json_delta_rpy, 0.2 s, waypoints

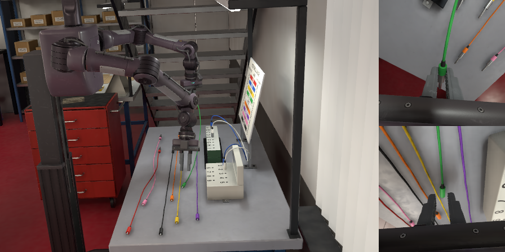R 489 -150 915, -9 -41 -91, 98 -20 0, 19. L 523 437 1049, -2 5 -100, -89 -45 0, 12. Base. Camera 549 -1727 1630, -2 95 -32, 100 1 -5

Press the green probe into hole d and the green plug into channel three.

{"right": {"position": {"x": -0.3, "y": -0.2, "z": 0.2}}, "left": {"position": {"x": -0.2, "y": 0.1, "z": 0.2}, "grip": 0.00}, "base": {"forward": 0.2, "left": 0.0, "turn_left": 0.0}}
